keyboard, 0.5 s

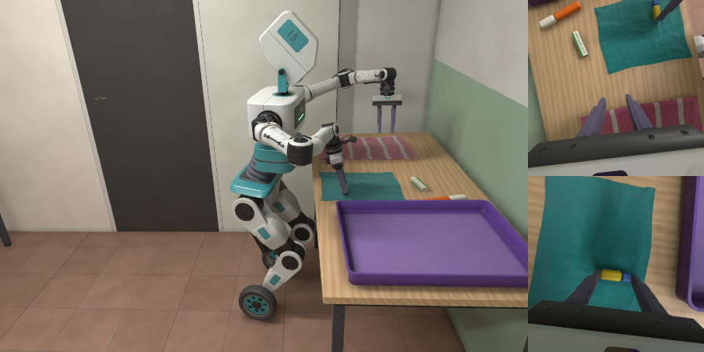R 306 781 1511, 26 97 -4, -12 0 -99, 74. L 549 637 1789, -1 97 -23, -99 2 15, 46. Base. Camera 813, -2 43 90, 100 5 0

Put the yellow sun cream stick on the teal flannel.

R> f3 x2 L> d37 f31 s104 k12 q6 j1
